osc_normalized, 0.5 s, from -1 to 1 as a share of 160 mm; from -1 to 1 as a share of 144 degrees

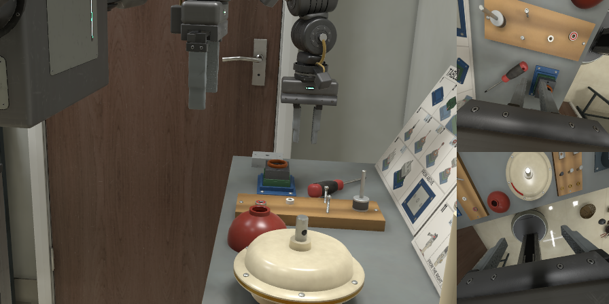R 363 -134 294, 0 0 -100, 0 -100 0, 110. L 518 264 134, 0 0 -100, -100 -4 0, 26. Base. Camera 475 -918 444, -9 95 -29, 99 11 4

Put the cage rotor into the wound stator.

[0.000, 0.000, 0.000, 0.000, 0.000, 0.000, -1.00, 0.514, -0.459, 0.058, 0.000, 0.000, 0.000, 0.53, 0.000, 0.000, 0.000]
